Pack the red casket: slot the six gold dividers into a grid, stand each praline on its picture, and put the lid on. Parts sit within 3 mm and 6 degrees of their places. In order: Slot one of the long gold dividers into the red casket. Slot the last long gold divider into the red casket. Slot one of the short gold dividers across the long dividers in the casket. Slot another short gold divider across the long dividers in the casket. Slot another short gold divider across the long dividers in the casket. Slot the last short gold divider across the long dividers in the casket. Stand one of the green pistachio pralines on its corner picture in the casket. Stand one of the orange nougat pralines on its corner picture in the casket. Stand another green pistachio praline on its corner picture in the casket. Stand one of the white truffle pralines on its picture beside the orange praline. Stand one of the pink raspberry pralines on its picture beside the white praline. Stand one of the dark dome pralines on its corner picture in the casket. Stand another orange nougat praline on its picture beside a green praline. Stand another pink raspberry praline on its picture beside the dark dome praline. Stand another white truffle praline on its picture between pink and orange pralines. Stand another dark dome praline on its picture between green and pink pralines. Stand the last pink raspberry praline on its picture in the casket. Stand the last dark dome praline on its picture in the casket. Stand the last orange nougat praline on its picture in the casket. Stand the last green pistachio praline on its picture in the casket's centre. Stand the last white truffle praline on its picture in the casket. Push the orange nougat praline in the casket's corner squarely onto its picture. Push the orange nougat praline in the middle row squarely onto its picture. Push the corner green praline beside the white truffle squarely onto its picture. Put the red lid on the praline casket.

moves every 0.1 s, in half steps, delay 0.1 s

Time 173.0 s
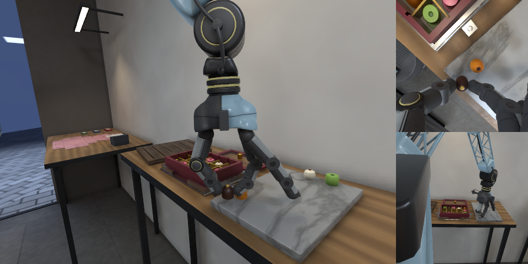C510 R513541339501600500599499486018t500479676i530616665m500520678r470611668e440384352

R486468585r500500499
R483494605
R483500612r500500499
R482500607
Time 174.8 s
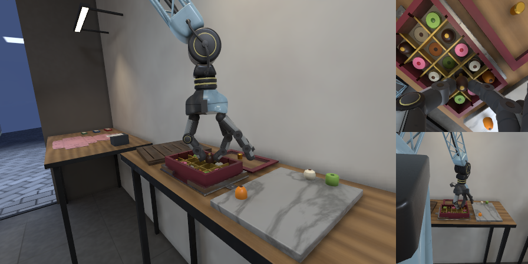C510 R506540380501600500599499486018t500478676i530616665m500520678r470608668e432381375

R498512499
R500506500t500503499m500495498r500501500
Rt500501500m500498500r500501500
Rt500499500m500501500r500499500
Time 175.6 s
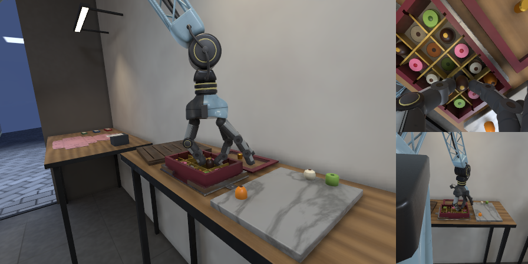C510 R506542380501600500599499486021t500477676i530616665m500521679r470608668e433382375

Rt500496500
Rt500497499i500503497r500506496
Ri500506495m500501499r500511493
Ri500505496r500512492
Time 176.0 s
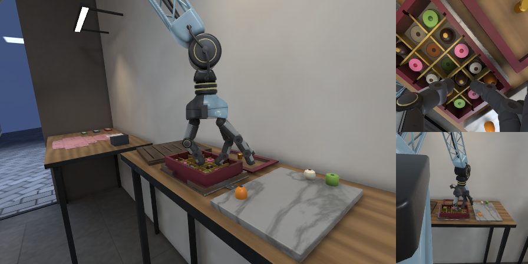C510 R506542380501600500599499486027t500474676i530616665m500524679r470609668e433382375

Rr500510493
Ri500505496r500506495
Ri500505496
Rt500501500
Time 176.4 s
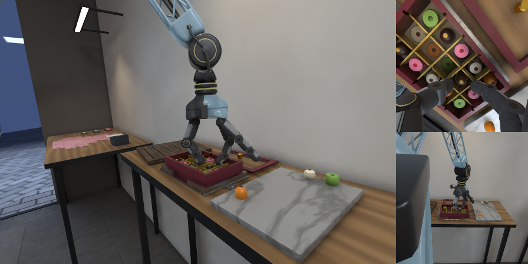C510 R506542380501600500599499486027t500473675i530621661m500524678r470623659e433382375

Rr500501499
R500494500t500497500m500503500
R498482499
R505472484500496500500
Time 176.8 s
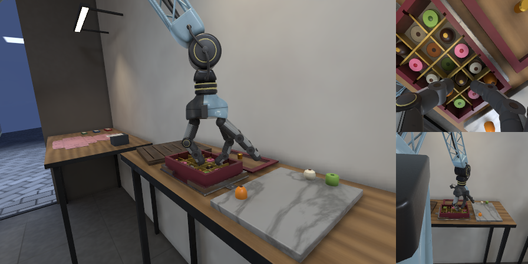C510 R506542380501600500599499486028t500474675i530624657m500525678r470624657e433382375

R515468461500488500500
R527478435500468500500
R536488419500442500500
R537496411500424500500
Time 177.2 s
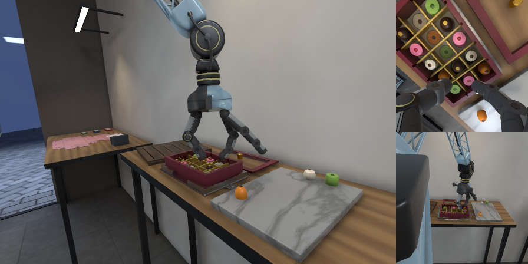C510 R509537373501600500600499496033t500471676i530624657m500527678r470624657e432380369

R537500411500414500500
R534502415500414500500
R531502426500416500500
R526506439500430500500
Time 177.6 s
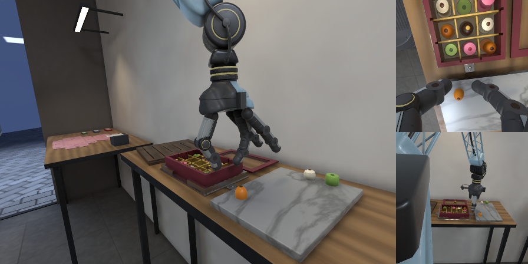C510 R516536355501600500586499551033t500471676i530624657m500527678r470624657e437381352

R519514454500454500500
R512518471501478498500
R506518485501492498500
R502510494
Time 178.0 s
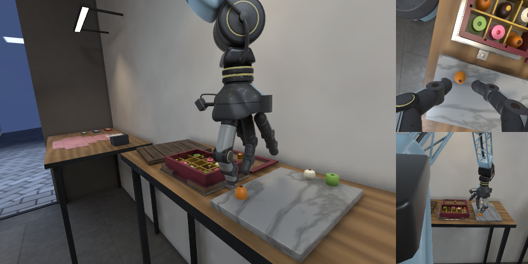C510 R520539345500600501562499578033t500471676i530624657m500527678r470624657e441385341

R500506497
hold
hold
hold
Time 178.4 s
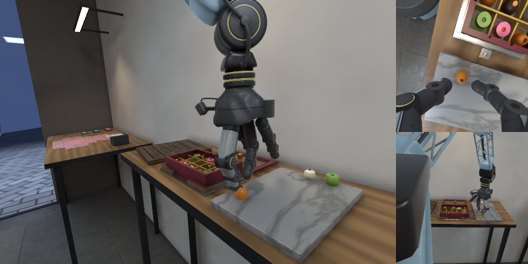C510 R521540344501600501562499579033t500471676i530624657m500527678r470624657e442386341

R502506501
R500514500
R500526500
R500532500
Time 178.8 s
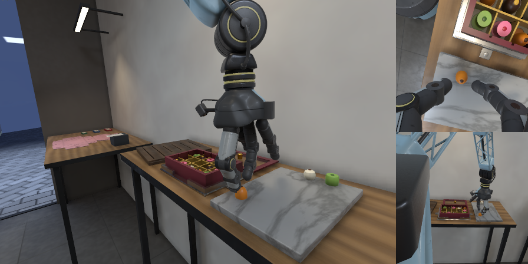C510 R521542344501600501562499579033t500471676i530624657m500527678r470624657e442386341

R499528502
R500518500t500501500m500499500
R500510500t500504500m500495500
R500506500
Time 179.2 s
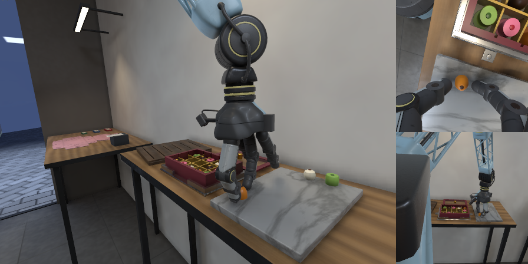C510 R521547344501600501562499579033t500471676i530624657m500527678r470624657e445389341

Rt500504500m500495500
Rt500504500m500495500
R500502503500500500500t500504500m500495500
Rt500504500m500495500
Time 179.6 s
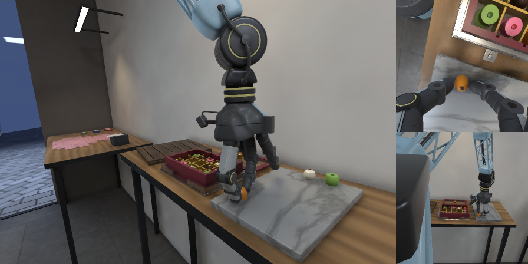C510 R521547344501600501562499579024t500474676i530624657m500521678r470624657e445390341

Rt500501500m500499500
Rt500503499i500498502m500495498r500498502
Ri500494505r500494505
R500494500t500505499i500493506m500494498r500493506
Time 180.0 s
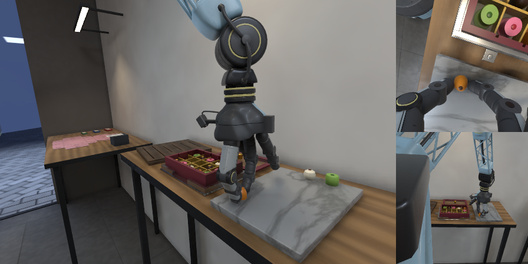C510 R521547344500600501562499579021t500474676i530624657m500519678r470624657e445390341

R500478500t500504499i500494505m500495499r500492506
R494456511t500504499i500494505m500496499r500492506
R485436526r500492506
R472440554i500498502r500494504
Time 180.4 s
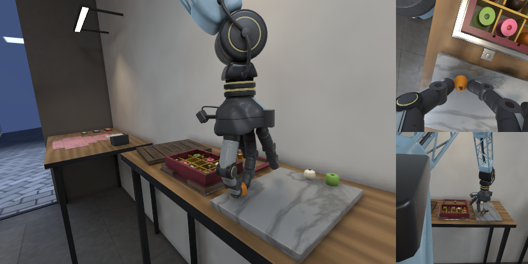C510 R521543345501600501562499579020t500475676i530617664m500518678r470615665e443387341

R458466579
R447492597
R445502603i500502498
R443500605
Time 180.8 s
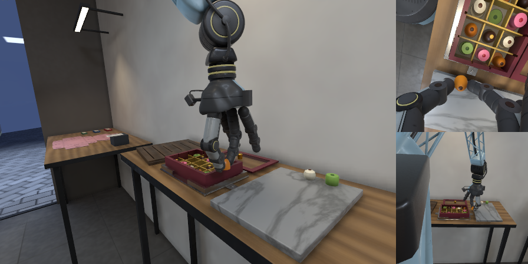C510 R513536359501600501562499579020t500475676i530613667m500518678r470609669e435380349

R445500603
R447500600
R450500593
R457502577
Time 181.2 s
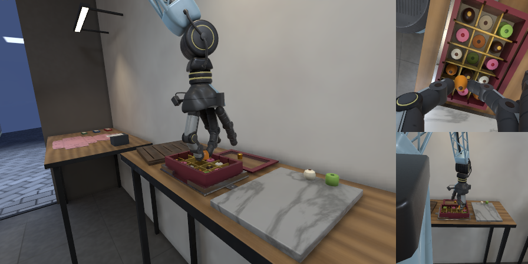C510 R502536380501600501562499579020t500475676i530611668m500518678r470609669e430377360

R465508563
R476512545
R487514528
R493512512
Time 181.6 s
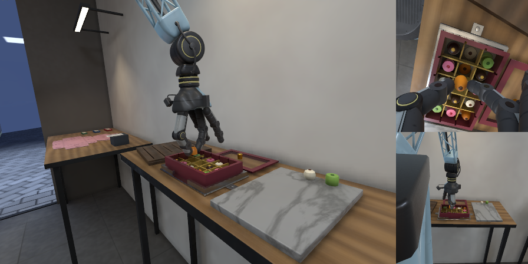C510 R494537394501600501562499579020t500475676i530611668m500518678r470609669e428376368

hold
hold
hold
R504506501
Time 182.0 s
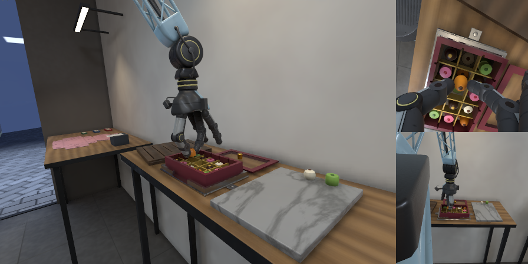C510 R493539395501600501562499579020t500475676i530611668m500518678r470609669e428377369

R506512502
R503516502
R500514500
R498512499
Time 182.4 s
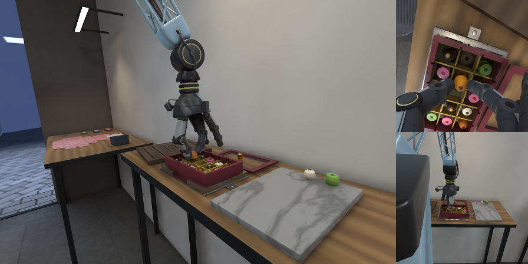C510 R494541396501600501562499579020t500475676i530611668m500518678r470609669e430378369

R500508500t500502499i500504497m500497499
Rt500501500i500502499m500499500
Rt500499500i500501500m500501500
hold
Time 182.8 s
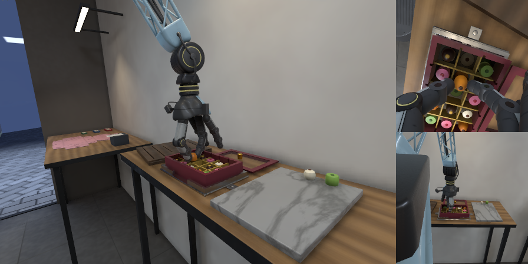C510 R494542396501600501562499579021t500475676i530611668m500519678r470609669e431379370

Rt500499500m500501500
Rt500498500m500501500
Rt500497500m500503500
Rt500497500i500505496m500505500r500505497
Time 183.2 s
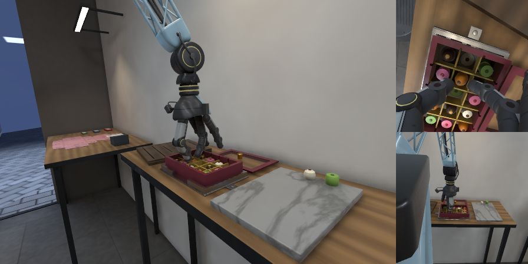C510 R494542396501600501562499579024t500473676i530610669m500520678r470609669e431379370

Rt500499500i500508494m500505500r500510493
Ri500506495r500512491
Ri500511491r500510492
Ri500507494r500507495
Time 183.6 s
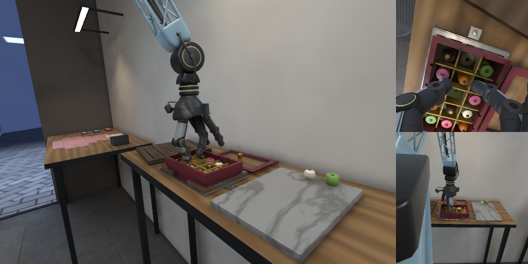C510 R494542396501600501562499579030t500471676i530615665m500525678r470619662e431379370

Ri500507494r500504497
Ri500504496r500502498
hold
hold
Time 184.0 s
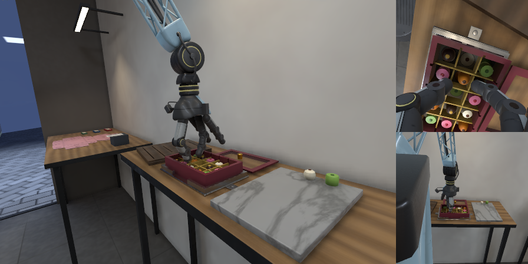C510 R494542396501600501562499579031t500472676i530623658m500526678r470624658e431379370

R500490500i500501499
R501480498t500499500m500501500
R514470491500502500500m500502500
R530468483500506500500
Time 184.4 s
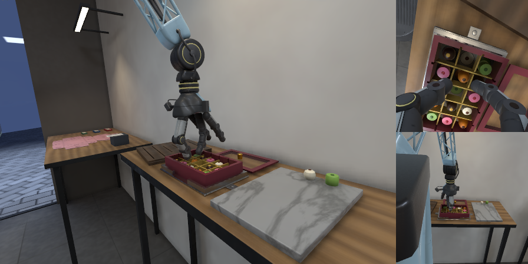C510 R494540396501600501562499579031t500471676i530624657m500526678r470624657e430378369

R556478472500518500500
R569490465500532500500
R576500459500548500500
R576500459500564500500
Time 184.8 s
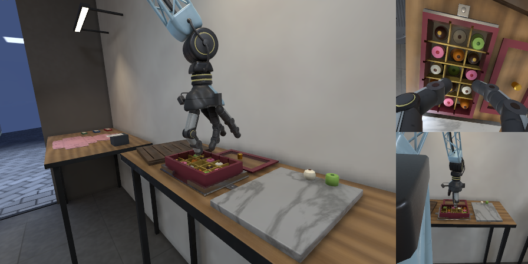C510 R506536390501600501574499568033t500471676i530624657m500527678r470624657e431379367

R576500459500578500500
R577500461498586499500
R579500459498592499500
R577500461500592497500
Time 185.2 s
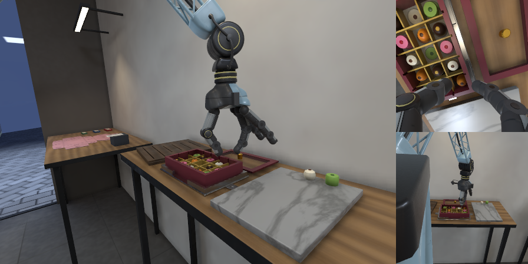C510 R521536381500600500598500518033t500471676i530624657m500528678r470624657e438385370

R576500459500592497500
R576500459500592497500
R577500461498594499500
R577500461498594499500
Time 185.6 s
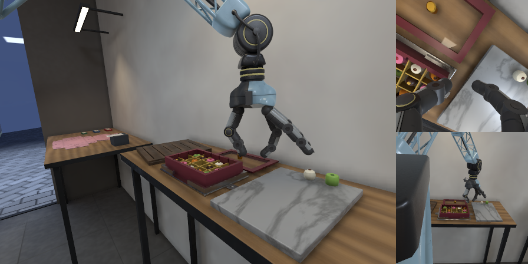C510 R537536373501600499589499454033t500471676i530624657m500528678r470624657e444393375

R577500461498592499500
R576500459498592499500
R576500459498592499500
R577502461498590499500
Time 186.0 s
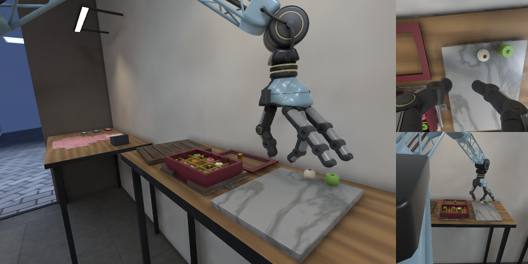C510 R553536365500600498541498409034t500471676i530624657m500528678r470624657e453406379

R573502463498582499500
R567500465500570497500
R557502468500554497500
R548506473498538499500
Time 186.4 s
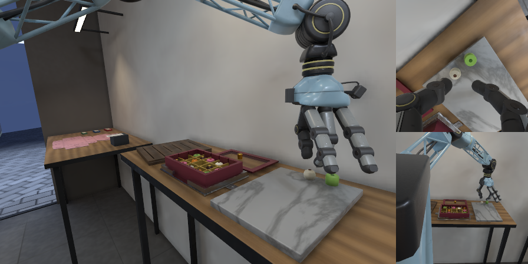C510 R567536357499600498487498401034t500471676i530624657m500528678r470624657e461420379

R537514481498522499500
R528518486500510497500
R516516492501504498500
R508510496
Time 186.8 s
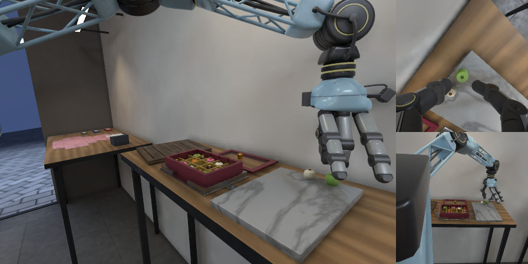C510 R574539354499600497473497404034t500471676i530624657m500528678r470624657e467430375

R501508498
R500502500
hold
hold
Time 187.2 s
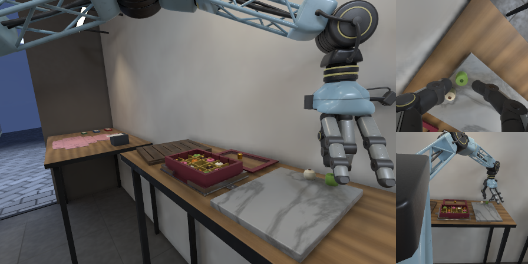C510 R575540353499600498473498404034t500471676i530624657m500528678r470624657e468432374

hold
R499506502
R499514502
R499522502
R500522500
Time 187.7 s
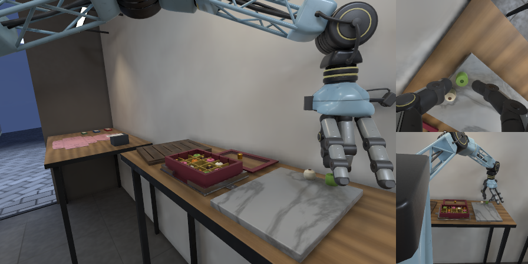C510 R575541353499600498473498404034t500471676i530624657m500528678r470624657e468432374

R498520499
R500516500t500502500m500497500
R500510500t500506500m500494500
R500504500
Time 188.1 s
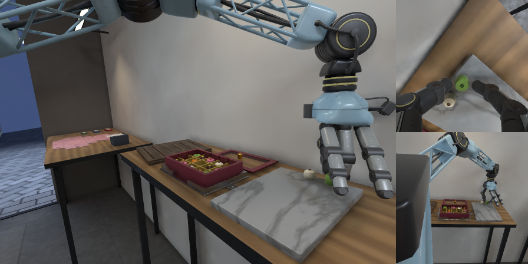C510 R575545353499600498473498404033t500471676i530624657m500527678r470624657e469434374

Rt500506500m500494500
Rt500506500m500494500
Rt500502499m500497499
Rt500504498i500497503m500493497r500496503
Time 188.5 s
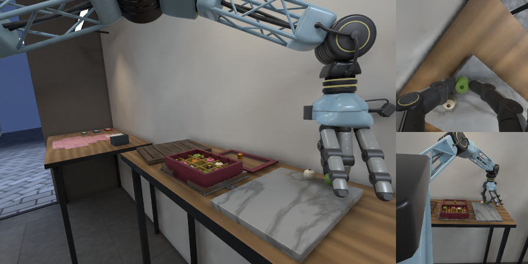C510 R575546353499600498473498404022t500476676i530624657m500522679r470624657e469435374

Ri500494505r500494505
Rt500505498i500493506m500492497r500493505
Rt500505499i500492506m500493498r500494505
R500492500i500492506r500494504
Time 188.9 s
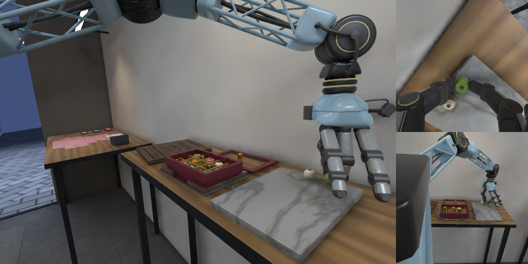C510 R575546353499600498473498404020t500477676i530619661m500521678r470619661e469435374

R500476500t500504499i500492506r500495504
R488458506i500493505r500495504
R465444516
R437450530500498500500m500494498r500495503
